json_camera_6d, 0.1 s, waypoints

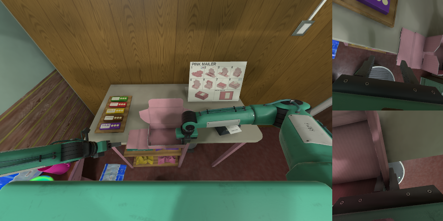R 109 189 663, 1 69 73, 100 -3 1, 8. L -298 201 636, 39 17 90, 89 -31 -33, 64. Base. Head 0 50. Camera 1508, 0 -64 -77
{"right": {"position": [0.109, 0.189, 0.663], "rotation": [-0.033, -0.727, 0.685, 0.999, -0.031, 0.015], "gripper": 0.008}, "left": {"position": [-0.298, 0.201, 0.636], "rotation": [-0.221, -0.936, 0.275, 0.894, -0.307, -0.327], "gripper": 0.064}, "base": [0.000, 0.000, 0.000], "head": [0.001, 0.871]}

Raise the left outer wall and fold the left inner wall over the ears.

{"right": {"position": [0.109, 0.190, 0.664], "rotation": [-0.030, -0.729, 0.684, 0.999, -0.037, 0.005], "gripper": 0.000}, "left": {"position": [-0.296, 0.247, 0.696], "rotation": [-0.262, -0.928, 0.266, 0.853, -0.351, -0.387], "gripper": 0.064}, "base": [0.000, 0.000, 0.001], "head": [0.010, 0.869]}
